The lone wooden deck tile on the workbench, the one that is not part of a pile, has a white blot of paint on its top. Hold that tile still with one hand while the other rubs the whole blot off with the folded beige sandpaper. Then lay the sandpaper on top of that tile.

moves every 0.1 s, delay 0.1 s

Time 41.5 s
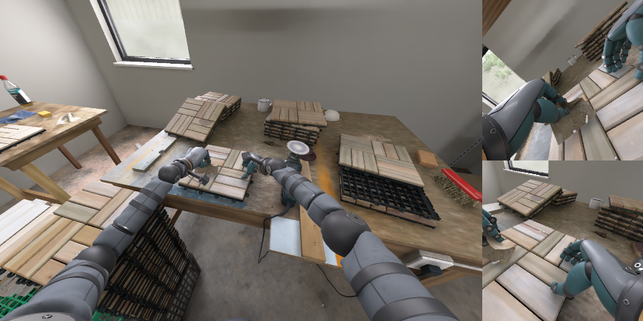C541 R502624380451586516510487599056t515511624i521582625m504582626r487582621l472585609e547573286 L460615384512585551468552421000t516459625i522448626m505453624r488453622l472451609e419597280

Rr500499501 L492518514
L495518508
Rt499499500r500500501 L498513504
L500506501
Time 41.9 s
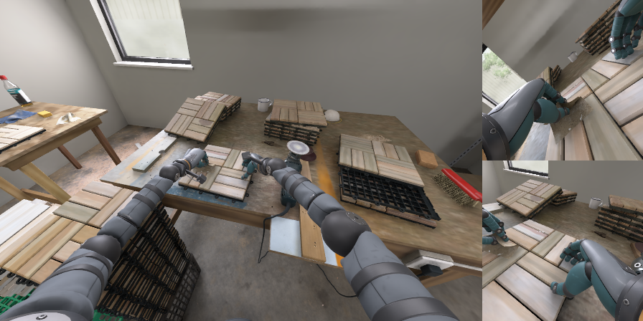C541 R502624380451586516510487599056t515511624i521582625m504582626r487582621l472585609e547573286 L457623391512585551468552421000t516459625i522448626m505453624r488453622l472451609e420594284

hold
hold
Rr499501501
hold
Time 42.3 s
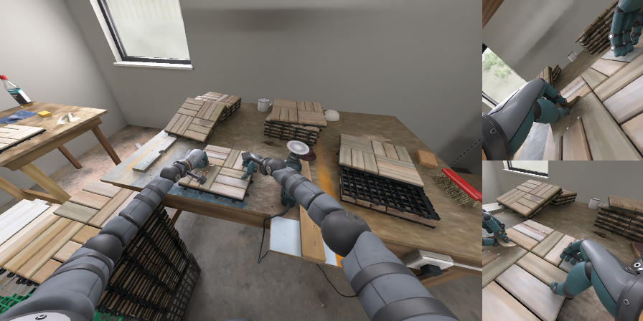C541 R502624380451586517510487599056t515511624i521582625m504582626r488582621l472585609e547573286 L457624391512585552468553421000t516458625i522448626m505453624r488453622l472451609e421594285

hold
Rr499502501
hold
hold
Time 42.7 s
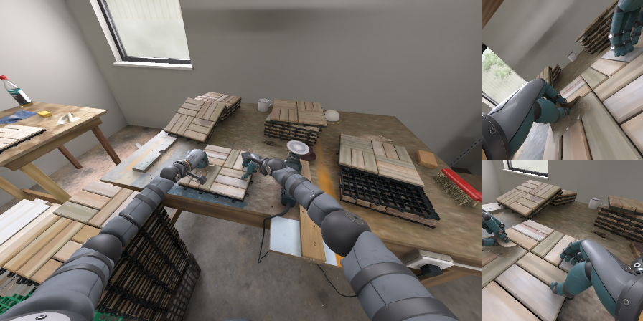C541 R502624380451586517510486599056t515511624i521582625m504582626r488582621l472585609e547573286 L457624391512585552468553421000t516458625i522448626m505453624r488453622l472451609e421594285

Rt498500500
Rr499503501
hold
hold
